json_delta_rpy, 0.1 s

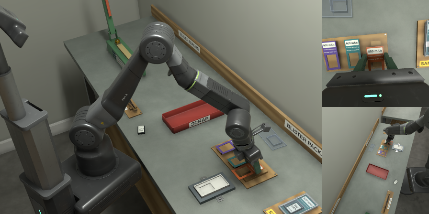R 383 -481 55, 27 -11 -96, -38 -92 0, 51. Camera -611 -1081 1202, 55 58 -60, 67 -74 -9

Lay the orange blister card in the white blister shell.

{"arm": {"position": {"x": -19.4, "y": 11.9, "z": 2.3}, "rotation": {"roll": -0.4, "pitch": -1.0, "yaw": 0.0}, "grip": 0.45}}
